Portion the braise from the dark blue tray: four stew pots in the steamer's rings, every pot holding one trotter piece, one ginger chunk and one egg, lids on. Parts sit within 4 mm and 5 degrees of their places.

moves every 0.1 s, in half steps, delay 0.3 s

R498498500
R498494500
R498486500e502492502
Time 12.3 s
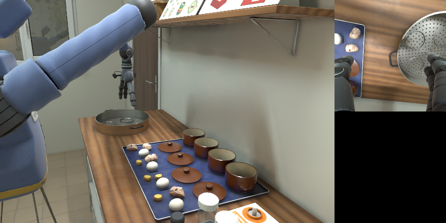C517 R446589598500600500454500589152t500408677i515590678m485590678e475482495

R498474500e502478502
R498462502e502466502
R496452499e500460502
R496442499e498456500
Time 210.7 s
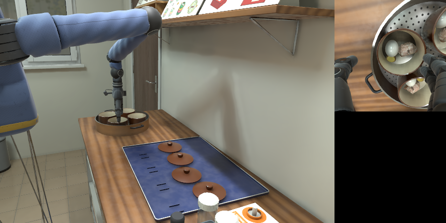C517 R430620617500600497482503598138t500419677i515579679m485579679e480485537

R582500439500484500500t500507500i500488500m500488500e537492428
R584504442500484500500t500508500i500488500m500488500e535492428
R584504440500484500500t500508500i500488500m500488500
R582508439500486500500t500508500i500488500m500488500
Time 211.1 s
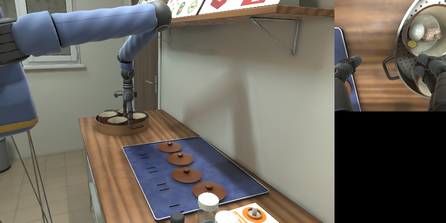C517 R448619604500600498472502596118t500427677i515567678m485567678e490481521

R582512439500486500500t500509500i500488496m500488497e529504430
R582516441500486500500t500509500i500488491m500488491e524502435
R582518441500484500500t500510500i500487485m500487485
R579520443500484498500t500509500i500488486m500488485e527528428
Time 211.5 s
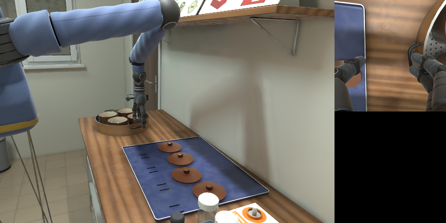C517 R466621591500600499461501592094t500436677i515552678m485553678e497480505

R582520441500486498500t500511495i500490490m500490490e531546421
R582522441500486500500t500512489i500497496m500497496e523536427
R580522441500486500500t500512485i500497499m500497499e518534430
R573520446500486498500t500512486e518544430
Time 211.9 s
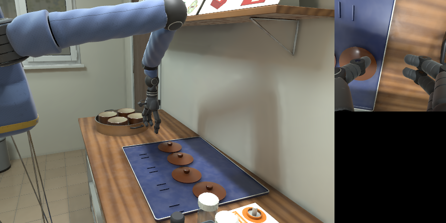C517 R484625579500600499450501587065t500447677i515535664m485536664e502481490

R561516453500488498500t500509493i500499500m500499500
R543512468500492498500t500500503i500498499m500497499
R519504486t500494505i500499500m500499500
Rt500500498
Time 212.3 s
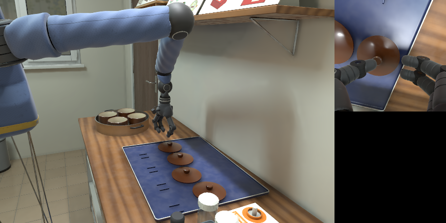C517 R501630566499600500442500581045t500463662i515530660m485531660e507489474

Rt500504495
R496498501500500500500
R498512500t500503498
R498538500
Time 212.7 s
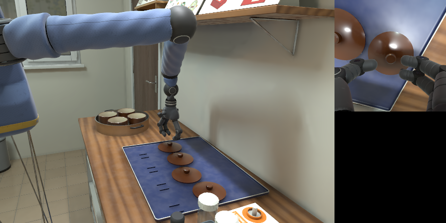C517 R507632562500600500439500579044t500463663i515529660m485529660e508491469

R498554500
R498552500t500501500
R498536500e500522512
Re501510506
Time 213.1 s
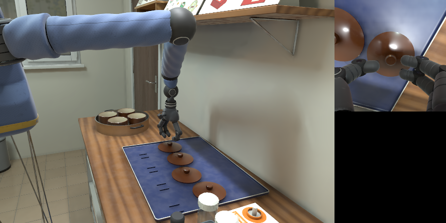C517 R507636562500600500439500579039t500468658i515529660m485529660e508494470

hold
Ri500501500
R496502499
hold
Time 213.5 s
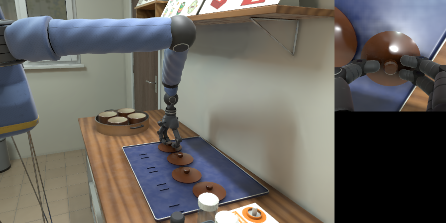C517 R507644562500600500439500579037t500469658i515529660m485529660e508498472

Rt500504500i500497500m500497500
Rt500512500i500489500m500489500
Rt500512500
Rt500510500i500489500m500489500
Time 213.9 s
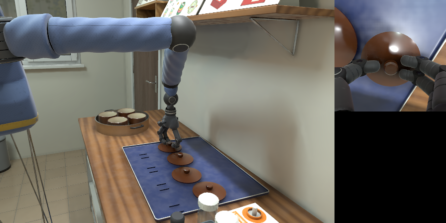C517 R507644562500600500439500579037t500469658i515529660m485529660e508498472

Rt500495500i500496500m500499500
Rt500496499i500500499m500499499
Rt500501497i500498498m500496498
Rt500507496i500494497m500493497
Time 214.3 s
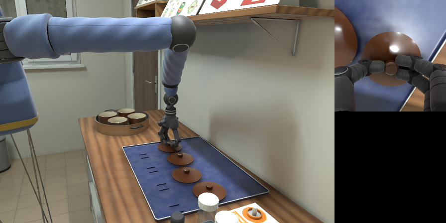C517 R507644562500600500439500579018t500479659i515519660m485520660e508498472

R498494500t500509496i500493497m500492497
R498474500t500510496i500492497m500491497
R498448502m500491497
R495418505i500492498
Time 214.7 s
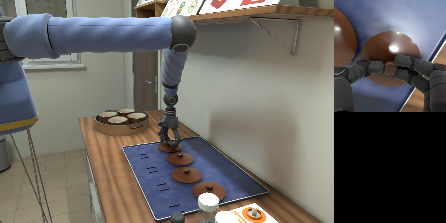C517 R507645562500600500439500579018t500477657i515517659m485518659e508498472

R488400510t500510496i500492497m500491496e495446493
R475402534e492450519
R457422561e488460549
R444454582
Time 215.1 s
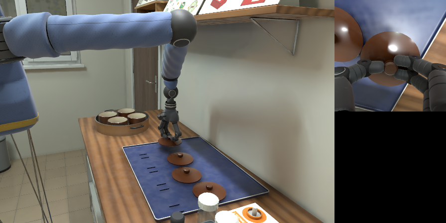C517 R507633563500600500439500579016t500478657i515516659m485517660e508494469

R438480591
R434494595e480506598
R432496594
R432492592
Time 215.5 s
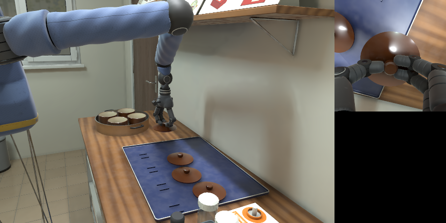C517 R498620576500600500439500579016t500478658i515516659m485517660e506484477

R432494592e471512592
R434494595e466512593
R434496593e463514592
R432496594e459514592
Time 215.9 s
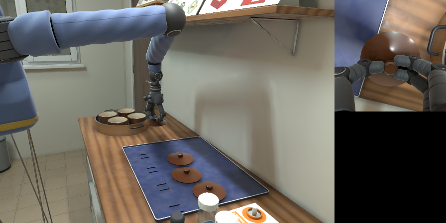C517 R484619596500600500439500579016t500478658i515516659m485517660e501486497

R434494595e455510589
R434494593e451512588
R434494593e447516587
R432494594e443518586
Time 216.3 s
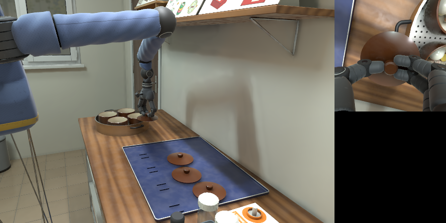C517 R471619616500600499439500579016t500478658i515516659m485517660e493487517

R432494594e437516587
R434494593e434516584
R434494593e427518585
R432496592e424522582
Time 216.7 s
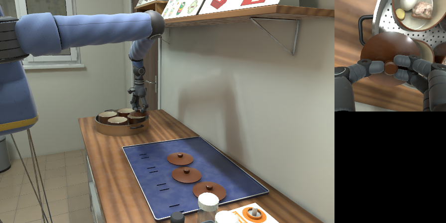C517 R457619635499600499439500579016t500478658i515516659m485517660e482490536

R432496594e418522581
R434496593e410524581
R436496591e407522577
R446504575
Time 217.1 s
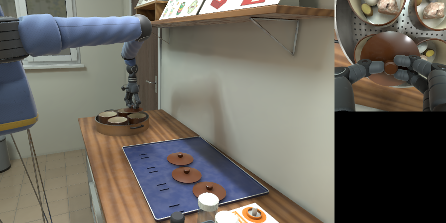C517 R444618655499600499439500579016t500478658i515516659m485517660e467492554

R458512557
R477512530502500498500
R492502509
hold
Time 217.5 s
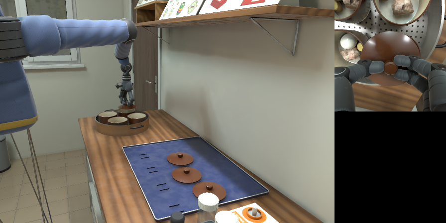C517 R432619673499600499439500579016t500478658i515516659m485517660e448496570

hold
hold
hold
R498514498
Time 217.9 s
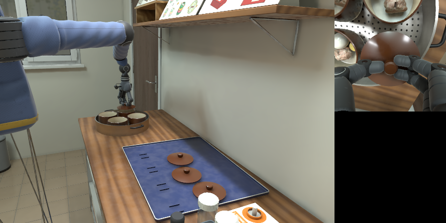C517 R430621675500600500439500579016t500478658i515516659m485517660e444499573

R499528494
R499530494
R498518498
hold
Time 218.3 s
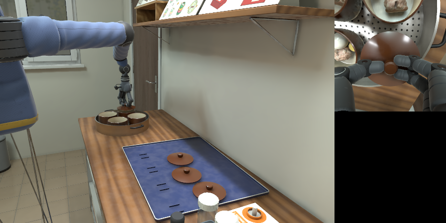C517 R430623675500600500439500579016t500478658i515516659m485517660e444499573

hold
R498498498
hold
Rt500507497i500494497m500493497
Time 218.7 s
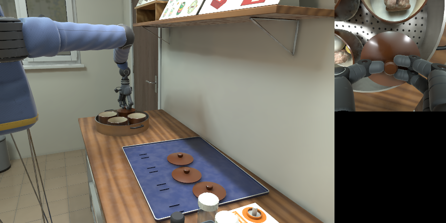C517 R431626675500600500439500579016t500478658i515516659m485517660e444503573

Rt500502499i500498499m500497499
Rt500499500i500501500m500501500
Rt500498500i500502500m500502500
Rt500497500i500503500m500503500
Rt500496500i500504500m500504500
Rt500490501i500514500m500512500
Rt500494500m500513500
Rt500496501i500509500m500513500
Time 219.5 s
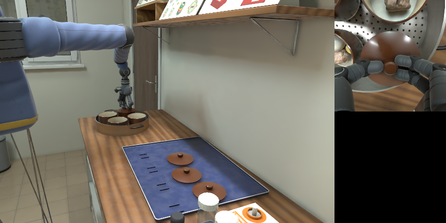C517 R431627674500600500439500579022t500475658i515518660m485520660e444503573

Rt500494503i500502500m500505500
Rt500499502i500496500m500496500
Rt500504500i500493498m500490498
Rt500508498i500491497m500488497
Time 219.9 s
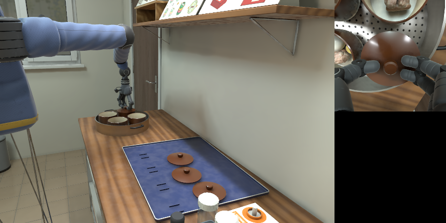C517 R431626674500600500439500579041t500468658i515530659m485533659e444503573

Rt500501499i500503501m500501501
R498494498
R504468491
R511442478
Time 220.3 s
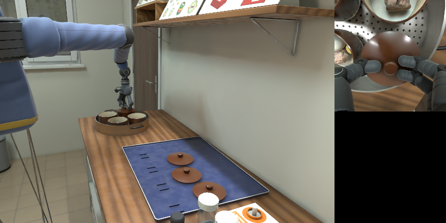C517 R431627674500600500439500579029t500472658i515523658m485524658e444503573

R529450449
R547476420
R556494405e586484430
R559498404e580484429
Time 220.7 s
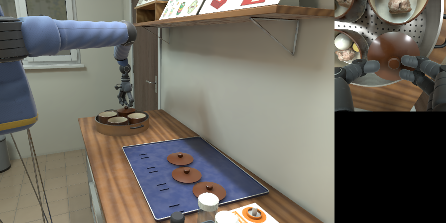C517 R432619672500600500439500579038t500469658i515530660m485530660e447498570

R557498403e577488426
R555498403e573490423
R554498405
R556498405
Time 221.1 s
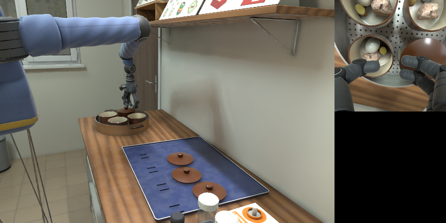C517 R444618653500600501439500579038t500469658i515530660m485530660e465493556

R554498405
R554500407e553492421
R556500407
R556500407
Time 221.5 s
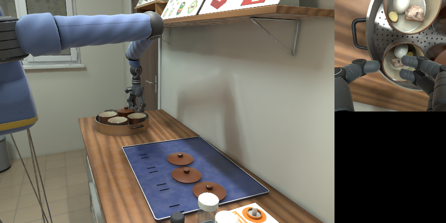C517 R456618632500600501439499579038t500469658i515530660m485530660e481490538

R554504407
R552506407e540498416
R554508407e535496417
R554508407e534502413
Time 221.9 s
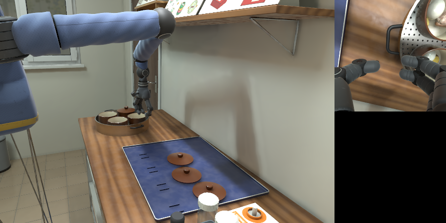C517 R468618613500600501439499579038t500469658i515530660m485530660e492488519

R554510407e530504414
R554512407
R556512407
R554514407e523510411
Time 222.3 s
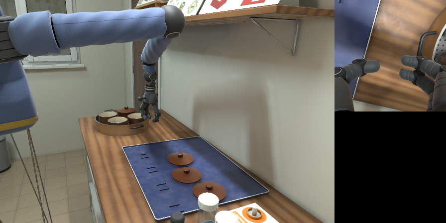C517 R480621593500600501439499579038t500469658i515530660m485530660e501488500

R554514407e518508414
R554512409e513504417
R554516407
R554514409
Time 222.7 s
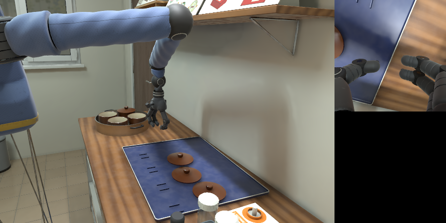C517 R492624573500600501439499579038t500469658i515530660m485530660e506489480

R554514407e505510415
R554514409e502508419
R554514409e500512422
R551514410e498526412
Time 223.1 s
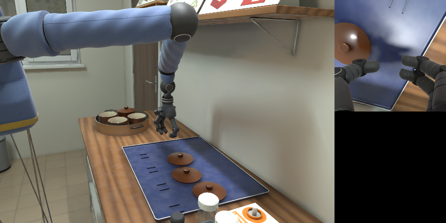C517 R504628554500600501439499579038t500469658i515530660m485530660e509490461

R545510421e497540418
R535508438
R519504465
hold
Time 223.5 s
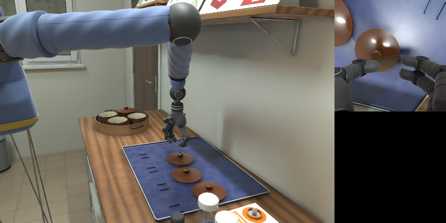C517 R515632535500600500439499579038t500469658i515530660m485530660e509492442

hold
hold
hold
hold
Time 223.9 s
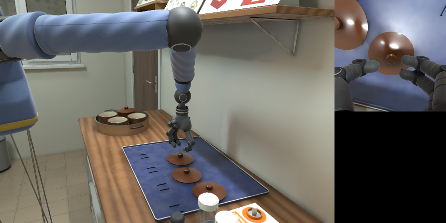C517 R519633528500600500439499579038t500469658i515530660m485530660e508496434

R498526500
R500552502
R498558502
R500542502
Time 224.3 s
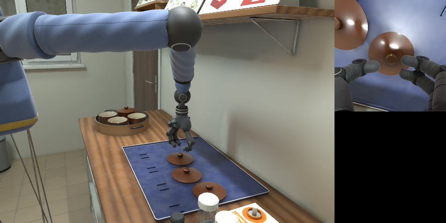C517 R520633528500600500439500579038t500469658i515530660m485530660e508495434

R496522499
hold
R496498499
hold
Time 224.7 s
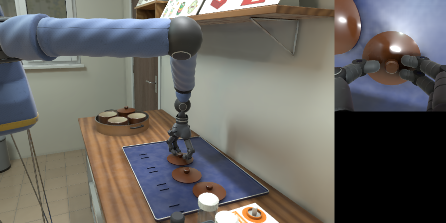C517 R520644528500600500439500579038t500469658i515530660m485530660e509501437

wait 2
Rt500509500i500492500m500492500
Rt500512500i500488500m500488500
Rt500512500i500488500m500488500
Rt500508500i500489500m500490500
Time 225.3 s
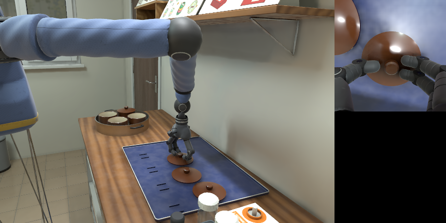C517 R520644528500600500439500579038t500469658i515530660m485529660e509502436

Rt500495500i500501500m500499500
Rt500498498i500498498m500497498
Rt500503495i500495496m500494496
Rt500507496
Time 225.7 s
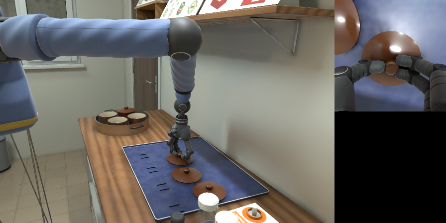C517 R520644528500600500439500579018t500479659i515519661m485520661e509502436

R498484502t500505498i500497499m500497499
R498460502t500507498i500495499m500495499
R495430503i500494499m500494499
R491404504i500493498m500493498e495458485
